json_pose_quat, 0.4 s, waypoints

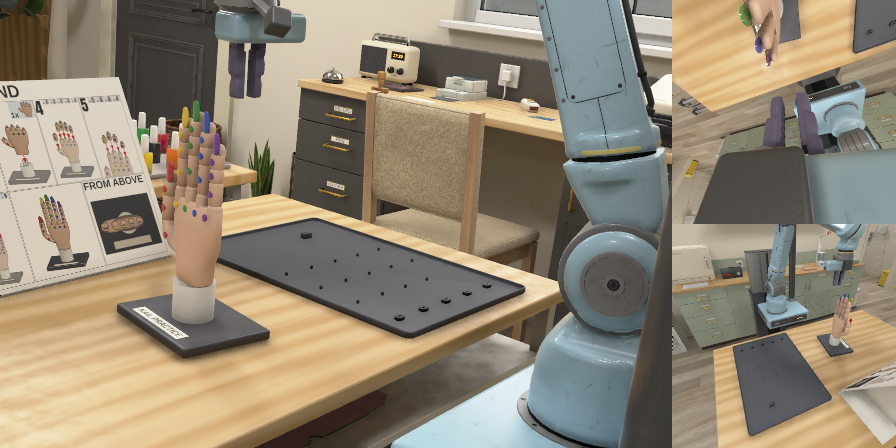R 492 146 323, 0 -2 -100, -16 -99 2, 13. Base. Camera -269 901 466, 60 -75 -27, -76 -64 10
{"arm": {"position": [0.492, 0.146, 0.323], "rotation": [0.013, 0.997, -0.079, 0.000], "gripper": 0.013}, "base": [0.000, 0.000, 0.000]}

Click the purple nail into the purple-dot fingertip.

{"arm": {"position": [0.456, 0.122, 0.362], "rotation": [0.011, 0.997, -0.078, -0.005], "gripper": 0.050}}
